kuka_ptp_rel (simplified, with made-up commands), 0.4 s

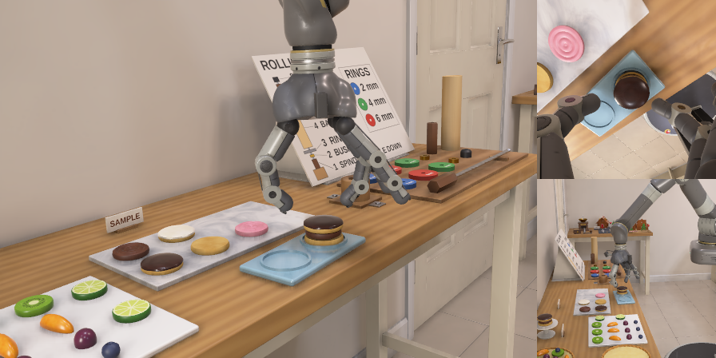R joints -56 41 -37 110 25 49 100, 519 227 76, 0 1 -100, -44 -90 0, 67, tips 0 -47 172, 30 111 167, 0 44 172, -30 113 167. Torso joints 748. Camera -96 658 292, 84 -48 -24, -51 -86 -6

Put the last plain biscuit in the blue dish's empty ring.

PTP_REL {A1 -0.91, A2 6.84, A3 0.39, A4 -14.17, A5 -3.05, A6 8.61, A7 5.07}
GRIP(79.6)
SET_thumb({thumb_x 0.0, thumb_y 2.1, thumb_z -0.4})
SET_index({index_x 0.0, index_y 6.9, index_z -5.6})
SET_middle({middle_x 0.0, middle_y 3.8, middle_z 1.8})
SET_ring({ring_x 0.0, ring_y 3.9, ring_z -2.5})
